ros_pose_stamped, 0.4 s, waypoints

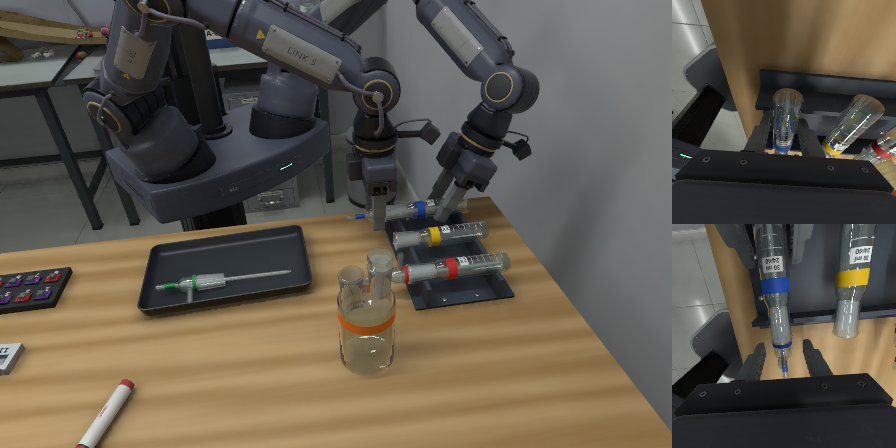R 500 19 46, 0 0 -100, 83 -56 0, 51. L 561 114 42, -24 -36 -90, 83 -56 0, 38. Camera 968 -453 498, -63 52 -58, 66 75 -5
right_pose: {position: {x: 0.5000, y: 0.0194, z: 0.0459}, orientation: {x: 0.883, y: 0.470, z: -0.001, w: 0.002}}
right_gripper: {position: 0.0513}
left_pose: {position: {x: 0.5610, y: 0.1144, z: 0.0419}, orientation: {x: 0.861, y: 0.457, z: -0.196, w: 0.105}}
left_gripper: {position: 0.0382}

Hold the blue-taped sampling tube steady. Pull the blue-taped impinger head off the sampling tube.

right_pose: {position: {x: 0.4998, y: 0.0200, z: 0.0460}, orientation: {x: 0.883, y: 0.470, z: -0.001, w: 0.002}}
right_gripper: {position: 0.0113}
left_pose: {position: {x: 0.5610, y: 0.1144, z: 0.0420}, orientation: {x: 0.861, y: 0.458, z: -0.196, w: 0.105}}
left_gripper: {position: 0.0001}
